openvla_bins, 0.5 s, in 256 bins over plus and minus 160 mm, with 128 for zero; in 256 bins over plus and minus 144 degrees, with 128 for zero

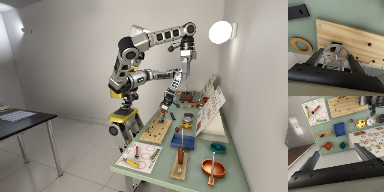R 213 -105 719, 5 97 26, 38 -25 89, 110. L 140 164 1117, -29 89 36, -37 25 -89, 79. Base. Camera 1314, -5 -97 -26

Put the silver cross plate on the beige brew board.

128 128 128 128 128 128 255 128 136 133 128 129 128 160 128 128 128
